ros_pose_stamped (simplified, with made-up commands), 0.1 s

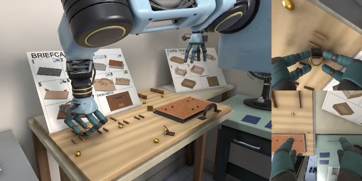R 394 -239 218, 0 1 -100, 1 -100 -1, 112, tips 19 -66 131, 19 66 131, -19 66 131, -19 -66 131. L 391 411 20, 1 -3 -100, 89 45 -1, 24, tips 19 20 109, 19 -20 109, -19 -20 109, -19 20 109. Base. Camera -135 660 314, 72 -64 -26, -67 -75 -1
right_pose: {position: {x: 0.3937, y: -0.2389, z: 0.2180}, orientation: {x: -1.000, y: -0.005, z: -0.001, w: 0.007}}
right_gripper: {position: 0.1117}
right_thumb: {thumb_x: 0.0186, thumb_y: -0.0662, thumb_z: 0.1309}
right_index: {index_x: 0.0186, index_y: 0.0655, index_z: 0.1308}
right_middle: {middle_x: -0.0186, middle_y: 0.0660, middle_z: 0.1311}
right_ring: {ring_x: -0.0186, ring_y: -0.0664, ring_z: 0.1313}
left_pose: {position: {x: 0.3911, y: 0.4112, z: 0.0201}, orientation: {x: 0.525, y: 0.851, z: -0.010, w: 0.011}}
left_gripper: {position: 0.0238}
left_thumb: {thumb_x: 0.0186, thumb_y: 0.0199, thumb_z: 0.1089}
left_index: {index_x: 0.0186, index_y: -0.0201, index_z: 0.1090}
left_middle: {middle_x: -0.0186, middle_y: -0.0198, middle_z: 0.1092}
left_ring: {ring_x: -0.0186, ring_y: 0.0198, ring_z: 0.1092}
base: {forward: 0.0000, left: 0.0000, turn_left: 0.000}

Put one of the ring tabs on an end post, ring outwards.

right_pose: {position: {x: 0.3935, y: -0.2390, z: 0.2181}, orientation: {x: -1.000, y: -0.005, z: -0.001, w: 0.006}}
right_thumb: {thumb_x: 0.0186, thumb_y: -0.0667, thumb_z: 0.1312}
right_middle: {middle_x: -0.0186, middle_y: 0.0663, middle_z: 0.1307}
right_ring: {ring_x: -0.0186, ring_y: -0.0669, ring_z: 0.1310}
left_pose: {position: {x: 0.3901, y: 0.4112, z: 0.0154}, orientation: {x: 0.524, y: 0.851, z: -0.010, w: 0.011}}
left_gripper: {position: 0.0239}
left_thumb: {thumb_x: 0.0186, thumb_y: 0.0203, thumb_z: 0.1084}
left_index: {index_x: 0.0186, index_y: -0.0205, index_z: 0.1094}
left_middle: {middle_x: -0.0186, middle_y: -0.0200, middle_z: 0.1096}
left_ring: {ring_x: -0.0186, ring_y: 0.0199, ring_z: 0.1093}
